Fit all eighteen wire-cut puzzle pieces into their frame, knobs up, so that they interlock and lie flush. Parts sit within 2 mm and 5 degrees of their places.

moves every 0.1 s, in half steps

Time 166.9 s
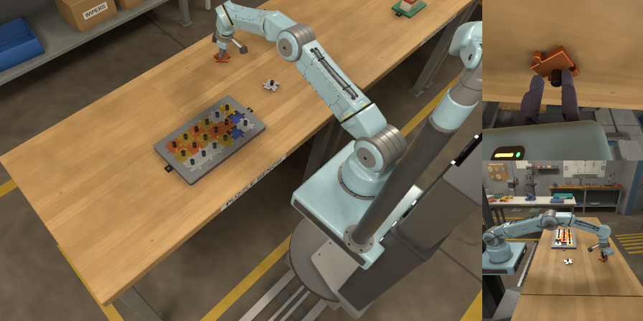C557 R480756543483598506466500406023e543689482

hold
hold
hold
hold
R500496500
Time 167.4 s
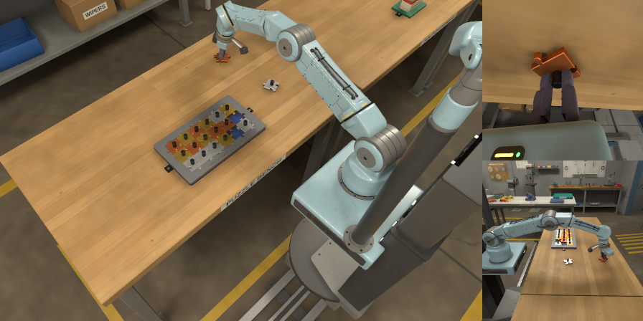C557 R481757544483598506466500406013e543690483

R500484500
R500466497500504500500
R503444480500516500500
R505434463500528500500
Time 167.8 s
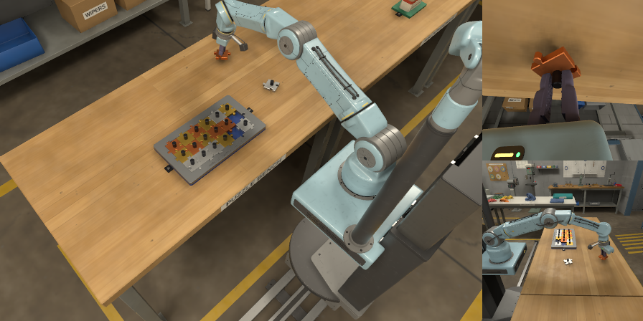C557 R481750542484598507460500408013e544684481

R508446452500542500500
R511468446500552500500
R511484440500558500500
R512488439501558499500
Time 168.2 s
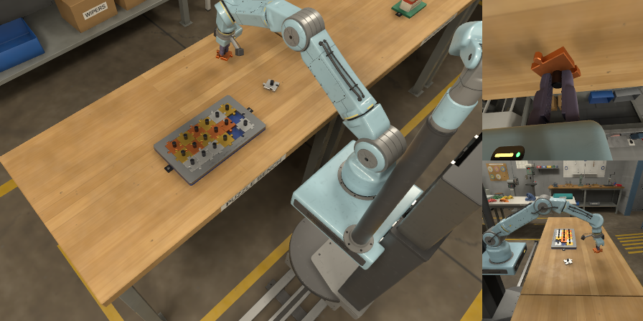C557 R483742530487598513429499429013e544667470

R512496439501556499500
R512498436500556500500
R513498438499558499500
R512496436499558499500
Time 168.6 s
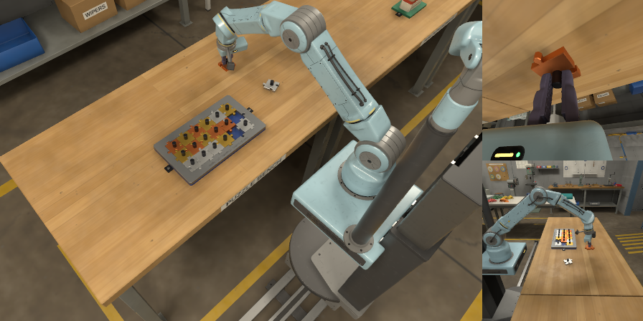C557 R486742517493598517406500466013e541658456

R511498438501558499500
R512498439501558499500
R512498436500558500500
R513498438500556500500
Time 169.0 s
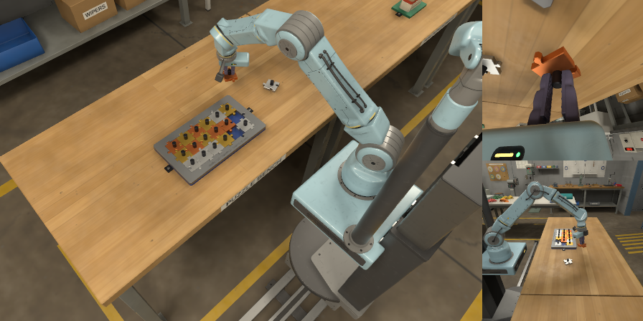C557 R489742503501598518400499510013e537652443

R513498438500556497500
R511498438499558499500
R512498436500558500500
R512498436500558500500
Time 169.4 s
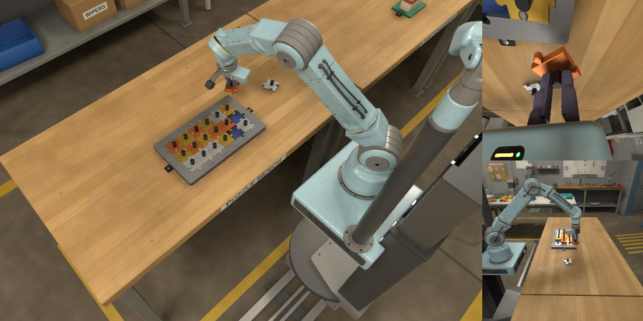C557 R492742489509598515414500552013e535650431

R512498436501556499500
R512500436501556499500
R513504435500554500500
R512510436500550500500
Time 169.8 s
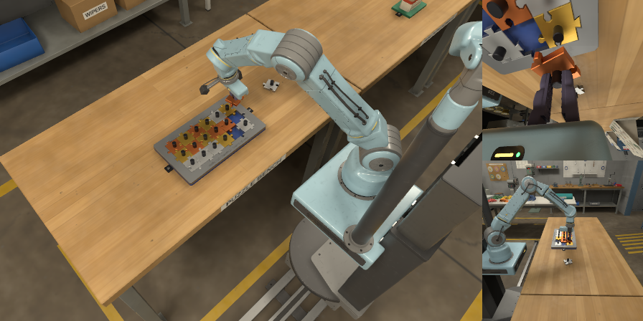C557 R495742475515598510443500582013e533648420

R511522443500536500500
R507534456500520500500
R505532477
R501522493
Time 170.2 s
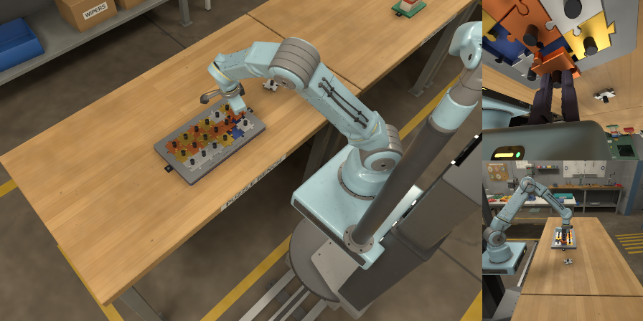C557 R497748466516598507460500592013e531649414

R500510500500500500500
R500502500
hold
hold
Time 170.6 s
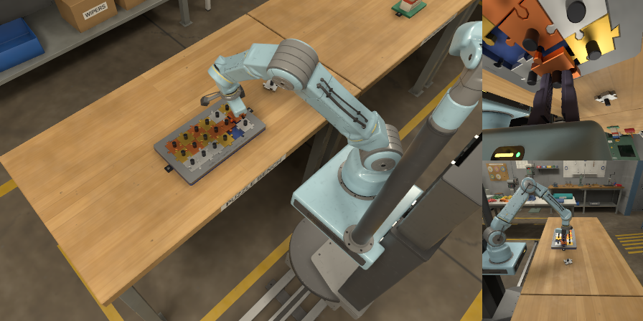C557 R497750465516598507460500592013e530650414

hold
R499502501
R499506501500498500500
R499508501
R500508500
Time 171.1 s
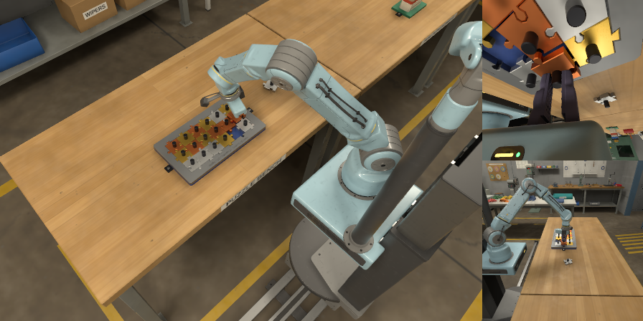C557 R497751466516598508459500591013e530651415

R500508500
R500510500
R501510499
R501512499
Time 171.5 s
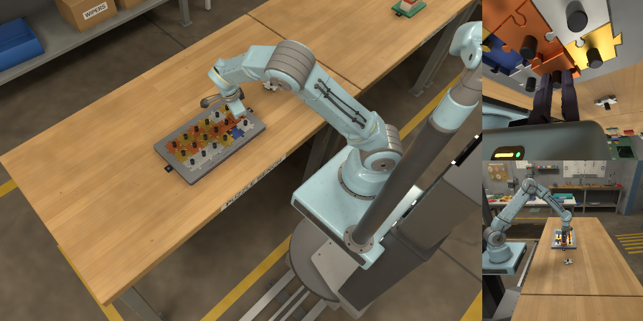C557 R496753466516598507459500591013e529652415

R503514500
R501510501
hold
hold
